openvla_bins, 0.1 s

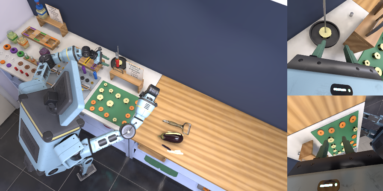R -26 54 1609, -42 41 81, -52 62 -58, 44. L -307 -287 1871, 72 30 62, 5 88 -48, 59. Base. Camera 1612, 5 -49 -87

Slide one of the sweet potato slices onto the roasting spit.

128 128 128 128 128 128 102 120 139 115 127 129 129 125 128 128 128
